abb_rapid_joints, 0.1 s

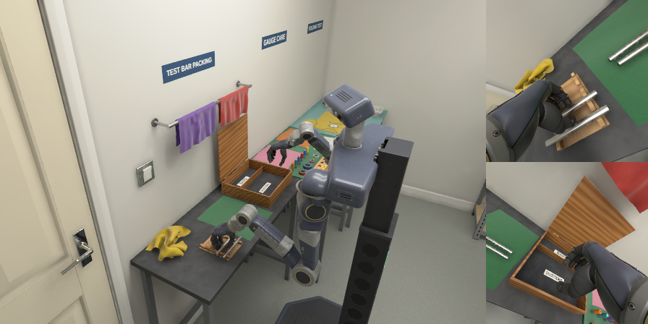R joints 64 59 -58 130 48 -101 37, 424 -240 1024, 11 0 -99, 99 0 11, 39, tips 15 20 124, 21 74 125, 4 74 125, -13 74 122, -27 76 110. L joints 27 2 -25 116 2 -80 -2, 442 205 825, 0 0 -100, -100 0 0, 23, tips 15 -28 124, 21 -66 125, 4 -66 125, -13 -67 121, -27 -69 109. Torso joints 556. Base. Camera -173 1129 1831, 44 -76 -48, -86 -50 1
T_ROB_R: MoveAbsJ [64.2,59.0,-58.2,130.4,47.9,-101.3,37.4], vmax, fine, tool0;
T_ROB_R: g_MoveTo 38.8;
T_ROB_R: Set_thumb [14.6,20.1,124.2];
T_ROB_R: Set_index [20.9,73.7,125.4];
T_ROB_R: Set_middle [4.0,74.1,125.1];
T_ROB_R: Set_ring [-13.0,74.1,121.8];
T_ROB_R: Set_little [-27.2,76.2,109.5];
T_ROB_L: MoveAbsJ [27.2,2.1,-25.4,115.6,2.0,-80.3,-1.5], vmax, fine, tool0;
T_ROB_L: g_MoveTo 22.8;
T_ROB_L: Set_thumb [15.2,-28.1,124.1];
T_ROB_L: Set_index [20.9,-65.9,125.2];
T_ROB_L: Set_middle [4.3,-65.9,125.4];
T_ROB_L: Set_ring [-12.9,-66.6,121.1];
T_ROB_L: Set_little [-27.3,-68.7,109.2];
Set_torso [555.7];
Set_base [0.0,0.0,0.0];

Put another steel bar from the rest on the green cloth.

T_ROB_R: g_MoveTo 38.5;
T_ROB_R: Set_thumb [14.8,19.9,124.2];
T_ROB_R: Set_index [20.8,73.8,125.3];
T_ROB_R: Set_middle [4.0,74.2,125.1];
T_ROB_R: Set_ring [-12.9,73.5,121.8];
T_ROB_R: Set_little [-27.2,76.3,109.5];
T_ROB_L: MoveAbsJ [27.2,2.0,-25.4,115.7,1.9,-80.3,-1.5], vmax, fine, tool0;
T_ROB_L: g_MoveTo 22.1;
T_ROB_L: Set_thumb [15.5,-28.0,124.3];
T_ROB_L: Set_index [20.9,-64.9,125.2];
T_ROB_L: Set_middle [4.3,-63.9,125.4];
T_ROB_L: Set_ring [-12.9,-65.6,121.2];
T_ROB_L: Set_little [-27.3,-66.7,109.2];
Set_base [0.1,0.0,0.0];
